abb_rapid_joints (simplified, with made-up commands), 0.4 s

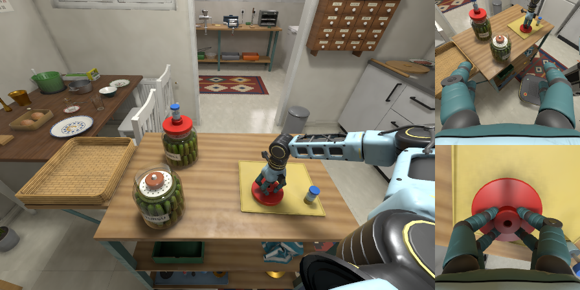R joints 93 83 -123 102 84 -60 123, 387 -428 51, 0 0 -100, -24 -97 0, 27, tips 19 -21 130, 19 22 131, -19 18 130, -19 -17 130. L joints 28 69 10 111 -57 95 -125, 405 285 427, 19 -77 -60, -96 -26 3, 112, tips 19 66 131, 19 -66 131, -19 -66 131, -19 66 131. Torso joints 761. Base. Head -31 41. Camera 127 -23 651, 64 -40 -66, -52 -86 1
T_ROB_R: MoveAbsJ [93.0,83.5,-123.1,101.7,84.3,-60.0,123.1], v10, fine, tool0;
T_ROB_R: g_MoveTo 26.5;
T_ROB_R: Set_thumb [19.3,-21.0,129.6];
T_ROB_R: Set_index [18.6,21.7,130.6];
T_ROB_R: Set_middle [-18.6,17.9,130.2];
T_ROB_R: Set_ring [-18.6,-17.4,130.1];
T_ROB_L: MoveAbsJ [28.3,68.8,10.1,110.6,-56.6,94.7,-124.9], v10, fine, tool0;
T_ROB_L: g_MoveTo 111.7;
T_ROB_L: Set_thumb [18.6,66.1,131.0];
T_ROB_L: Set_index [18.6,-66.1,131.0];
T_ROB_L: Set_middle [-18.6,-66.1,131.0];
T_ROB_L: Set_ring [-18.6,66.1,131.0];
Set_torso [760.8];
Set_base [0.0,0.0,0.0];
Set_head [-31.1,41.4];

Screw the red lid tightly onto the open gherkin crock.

T_ROB_R: MoveAbsJ [97.8,85.7,-117.2,108.3,84.7,-69.1,122.7], v150, fine, tool0;
T_ROB_R: g_MoveTo 11.6;
T_ROB_R: Set_thumb [18.2,9.0,114.7];
T_ROB_R: Set_index [19.6,-24.3,100.6];
T_ROB_R: Set_middle [-17.6,-24.1,101.2];
T_ROB_R: Set_ring [-17.6,24.6,102.1];
T_ROB_L: MoveAbsJ [28.3,68.8,10.1,110.6,-56.7,94.7,-124.9], v10, fine, tool0;
Set_base [0.0,-0.1,0.0];
